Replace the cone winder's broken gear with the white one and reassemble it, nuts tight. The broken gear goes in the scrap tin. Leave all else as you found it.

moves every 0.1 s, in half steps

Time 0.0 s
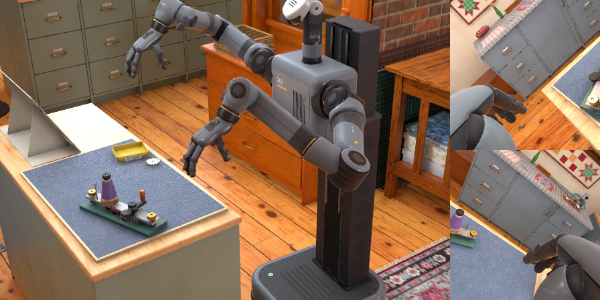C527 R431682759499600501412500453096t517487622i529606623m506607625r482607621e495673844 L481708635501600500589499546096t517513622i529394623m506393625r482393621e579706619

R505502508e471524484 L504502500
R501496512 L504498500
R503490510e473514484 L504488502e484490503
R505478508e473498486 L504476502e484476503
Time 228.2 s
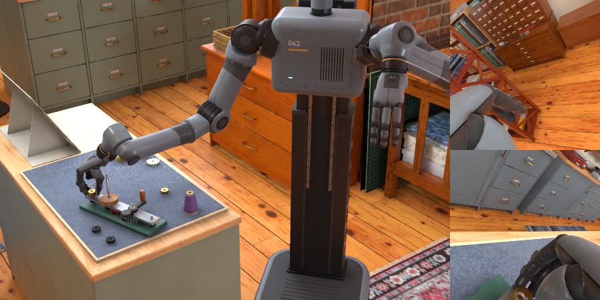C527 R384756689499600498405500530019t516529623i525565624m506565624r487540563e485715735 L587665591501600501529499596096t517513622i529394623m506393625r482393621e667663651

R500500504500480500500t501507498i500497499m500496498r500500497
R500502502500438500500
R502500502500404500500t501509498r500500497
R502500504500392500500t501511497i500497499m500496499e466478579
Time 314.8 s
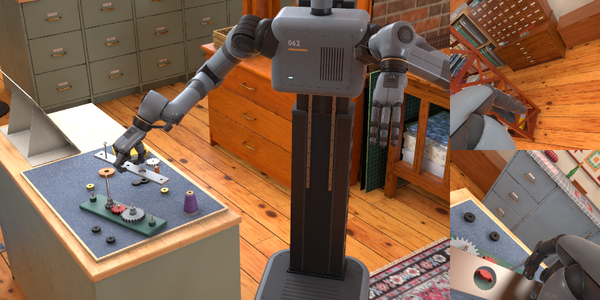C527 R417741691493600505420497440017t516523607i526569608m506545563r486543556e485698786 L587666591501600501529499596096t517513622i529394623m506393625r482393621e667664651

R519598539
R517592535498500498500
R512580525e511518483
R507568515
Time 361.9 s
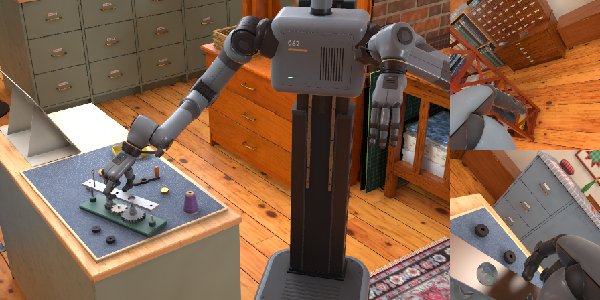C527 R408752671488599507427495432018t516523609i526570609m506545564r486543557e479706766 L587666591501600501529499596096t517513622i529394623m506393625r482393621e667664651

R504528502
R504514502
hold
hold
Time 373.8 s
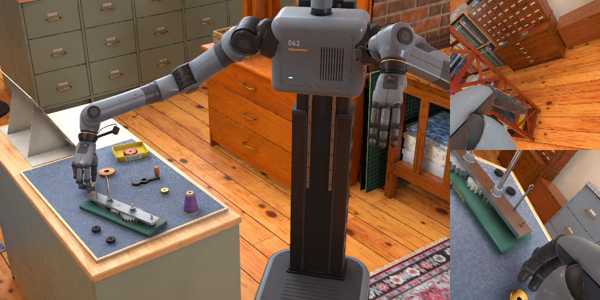C527 R376763715499600498475498403037t517520624i526574624m506574624r487540567e464693765 L587666592501600501529499596096t517513622i529394623m506393625r482393621e667664651

R502512502
hold
hold
hold
R504502502
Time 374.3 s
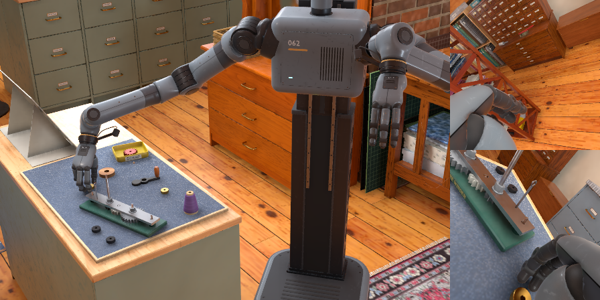C527 R376765715499600498475498403037t517520624i526574624m506574624r487540567e464693764 L587666592501600501529499596096t517513622i529394623m506393625r482393621e667664651

R504504502
R502506502
R502504502
R502504502
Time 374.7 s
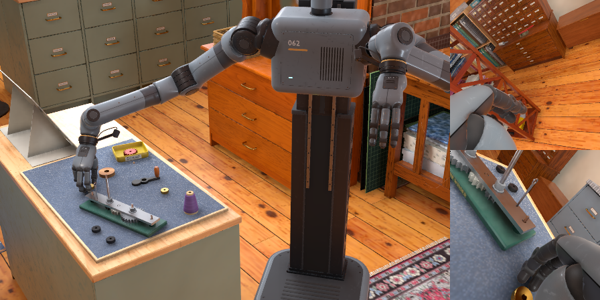C527 R376766715499600498475498403038t517520624i526574624m506574624r487540567e463693763 L587666592501600501529499596096t517513622i529394623m506393625r482393621e667664651

R504504502
R502500502
R502500502 L502502504
hold
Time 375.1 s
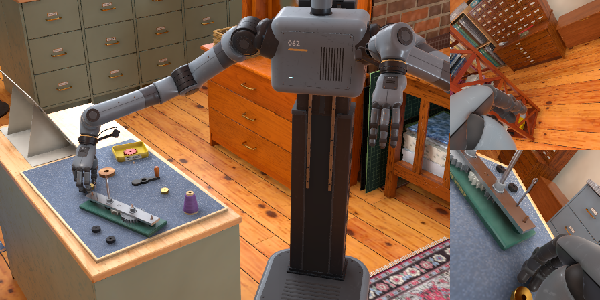C527 R376766715499600499475498403038t517520624i526574624m506574624r487540567e463693763 L587667592501600501529499596096t517513622i529394623m506393625r482393621e667664651

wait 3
R504500502t500505500i500498500m500498500
Rt500507500i500496500m500495500
hold
Rt500505500i500496500m500495500
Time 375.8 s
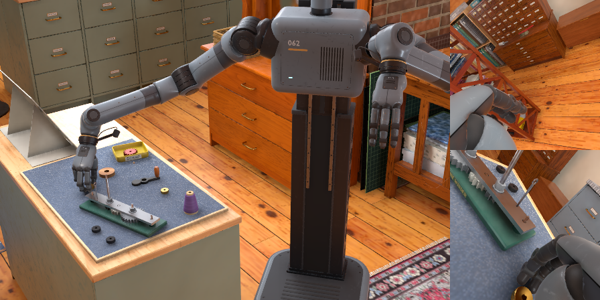C527 R376766715499600499475498403029t517525624i526570624m506570624r487540567e464694764 L587667592501600501529499596096t517513622i529394623m506393625r482393621e667664651

Rt500504500i500496500m500495500
Rt500504500m500495500
Rt500505500i500496500m500495500
Rt500500499m500501500
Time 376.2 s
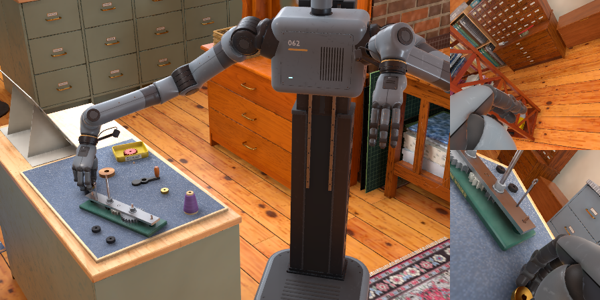C527 R376766715499600499475498403021t517528624i525567624m506566625r487540567e464694764 L587667592501600501529499596096t517513622i529394623m506393625r482393621e667664651

Rt500499500i500496501m500501500
Rt500506499i500499500m500497499
Rt501513497i500497499m500493498r500500497
Rm500494498
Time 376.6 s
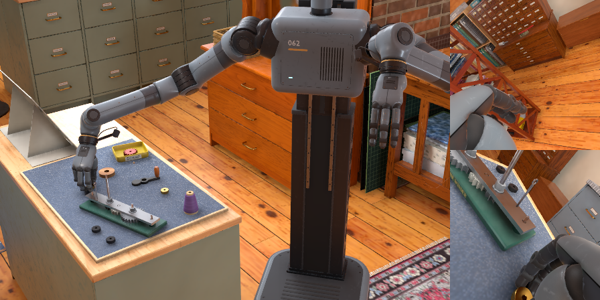C527 R376766715499600499475498403020t517529624i525566625m506565625r487540566e464694764 L587667592501600501529499596096t517513622i529394623m506393625r482393621e667664651

Rt501512497i500496499m500494498r500500497
Rt501512497i500495499m500493498r500500497
Rr500500497
Rt501512496i500494498r500500497
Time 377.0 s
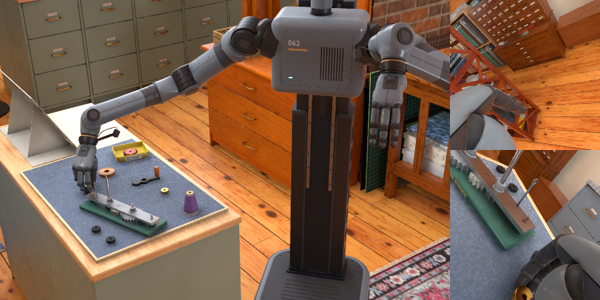C527 R376766715499600499475498403019t517530624i525566625m506565625r487540562e464694764 L587667592501600501529499596096t517513622i529394623m506393625r482393621e667664651

Rt501513496m500493497r500500497
R502498502m500492497
R504482502r500501497
R504462498
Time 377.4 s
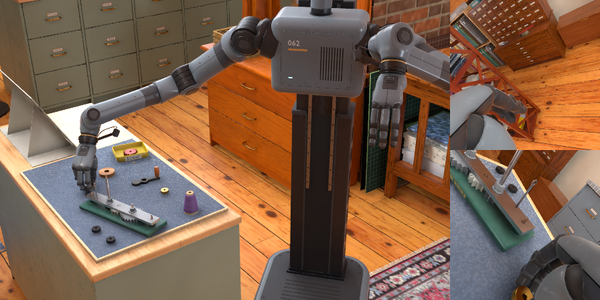C527 R376764715499600499475498403018t517530623i525566624m506565625r487541559e464693765 L587667592501600501529499596096t517513622i529394623m506393625r482393621e667664651

R509444485
R514430469t501514496r500501499
R520426446i500494498
R524426430t501515496i499493498m500491497r500501499
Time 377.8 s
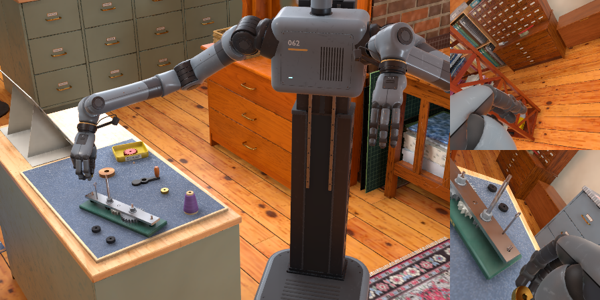C527 R379750708499600499475498403018t517530623i525566624m506565625r487542557e465691770 L587666592501600501529499596096t517513622i529394623m506393625r482393621e667664651

R528430424t501516495
R526438428
R519472442m500491496
R515514461
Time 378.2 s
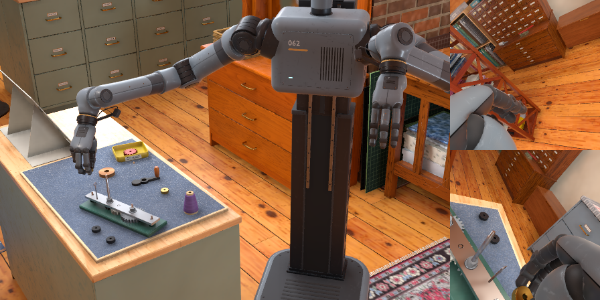C527 R384738692499600499475499403018t517531623i525565624m506565625r486542556e463690769 L587667592501600501529499596096t517513622i529394623m506393625r482393621e667664651

R509548481
R504560496
R502554502
R504540502
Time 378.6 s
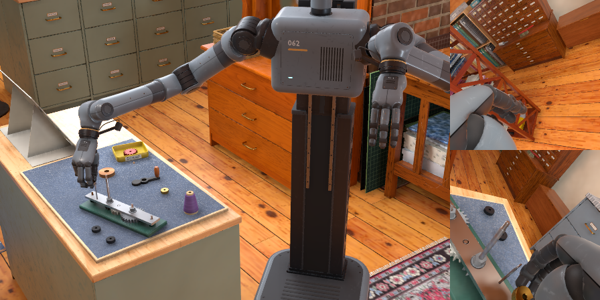C527 R384749689500600499475499403018t517531623i525565624m506565624r486542556e464693765 L587667592501600501529499596096t517513622i529394623m506393625r482393621e667664651

R504520504
hold
hold
R502500502
hold
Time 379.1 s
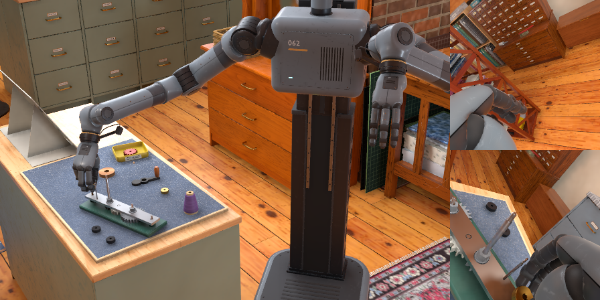C527 R384751689499600498475498403018t517531623i525565624m506565624r486542556e464694764 L587667592501600501529499596096t517513622i529394623m506393625r482393621e667664651

R502502500500500502500
hold
R504504502
R504506502
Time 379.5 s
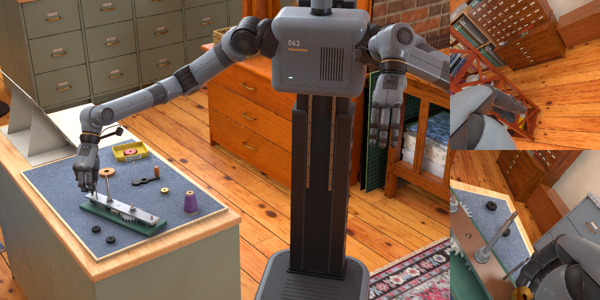C527 R384752689498600499475498403018t517531623i525565624m506565624r486542556e464694764 L587667592501600501529499596096t517513622i529394623m506393625r482393621e667664651

R504506502
R502504502
R502504502
R502506502
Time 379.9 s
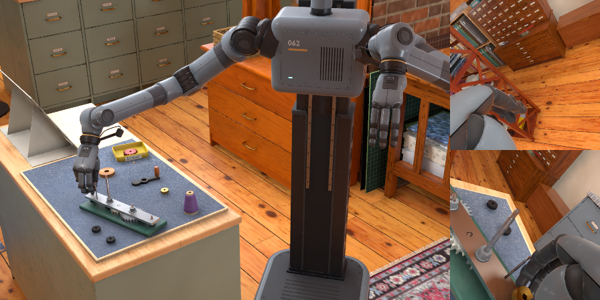C527 R384753689498600499475498403018t517531623i525565624m506565624r486542556e464694764 L587667592501600501529499596096t517513622i529394623m506393625r482393621e667664651

R504508502
R504510502
R502510502
R502510502
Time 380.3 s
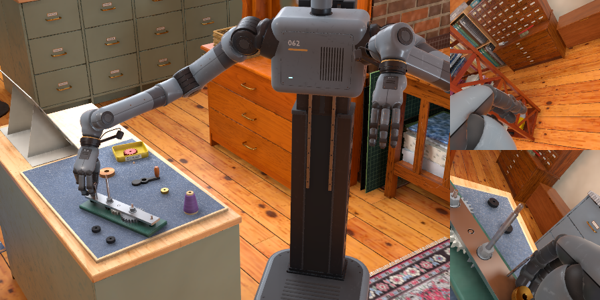C527 R384755689498600499475498403018t517530623i525565624m506565624r486542556e465695763 L587667592501600501529499596096t517513622i529394623m506393625r482393621e667664651

R504508502
R502498502
hold
R502500502
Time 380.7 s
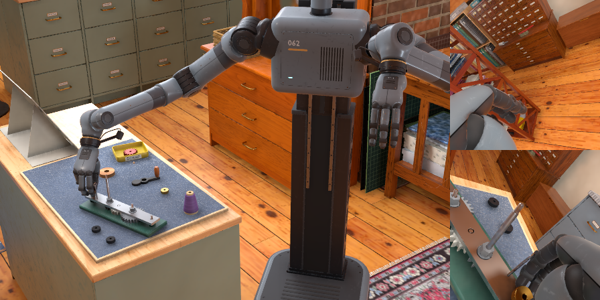C527 R384755689498600499475498403018t517530623i525565624m506565624r486542556e465695763 L587667592501600501529499596096t517513622i529394623m506393625r482393621e667664651

hold
hold
hold
R502500502500514500500
R502502502500534498500
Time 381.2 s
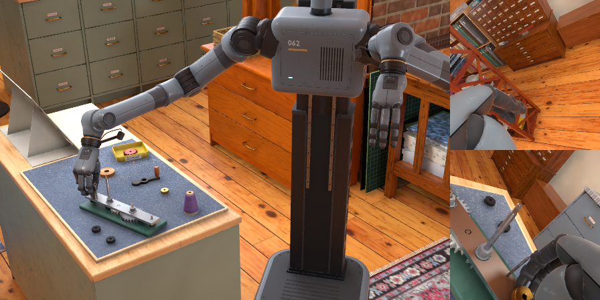C527 R384755689499600499468499405018t517530623i525565624m506565624r486542556e465695764 L587667592501600501529499596096t517513622i529394623m506393625r482393621e667664651

R502502502500562500500
R502502502500586500500
R502502502500596500500e549560458 L502502504
R502502500500598502500
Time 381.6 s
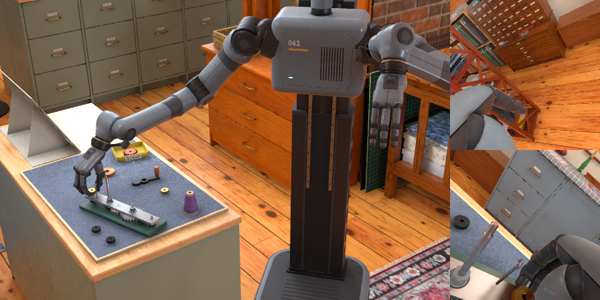C527 R384755689500600499423499436018t517530623i525565624m506565624r486542556e474704764 L587667592501600501529499596096t517513622i529394623m506393625r482393621e667664651

R502502500500598502500
R500502502500600502500
R500502502502600500500
R500500502502592500500
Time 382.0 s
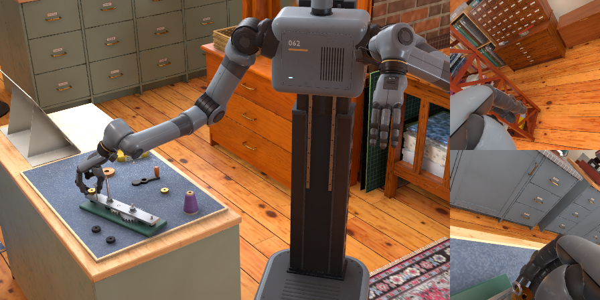C527 R384756689499600498401500514018t517530623i525565624m506565624r486542556e482713747 L587667592501600501529499596096t517513622i529394623m506393625r482393621e667664651

R502500502502556500500
R502500504502520500500
hold
hold
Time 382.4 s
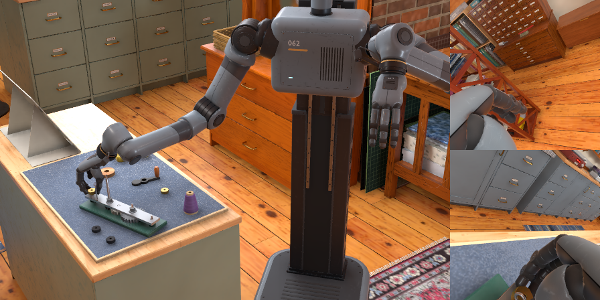C527 R384756689499600499405500531018t516530623i525565624m506565624r486542556e482714740 L587667592501600501529499596096t517513622i529394623m506393625r482393621e667664651

R502500506500500500500t502512497i500495499m500493498
Rt501504499i500498499m500498499
Rt500499500i500501500m500501500
Rt499499500i500501500
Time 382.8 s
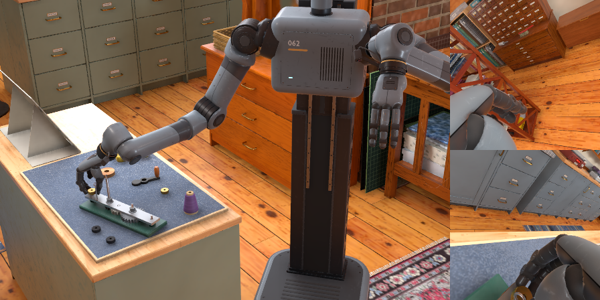C527 R384756689499600499405499531021t517528624i525566624m506566624r486542556e483714740 L587667592501600501529499596096t517513622i529394623m506393625r482393621e667664651

R502502504t499498500i500502500m500502500
Rt499498500i500502500m500503500
Ri500502500m500502500
hold
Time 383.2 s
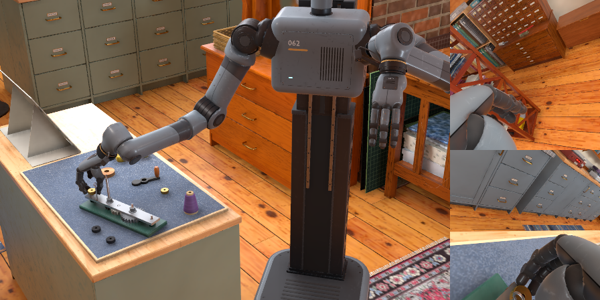C527 R384756690499600499405500531025t516526624i526569624m506568624r486542556e482714740 L587667592501600501529499596096t517513622i529394623m506393625r482393621e667664651

R502500502500492500500t500498500i500499500r500499502
R502500502500454500500i500499500r500499505e488492529
R502498504500414500500m500501500r500500506
R502498506498396500500i500501500r500499506
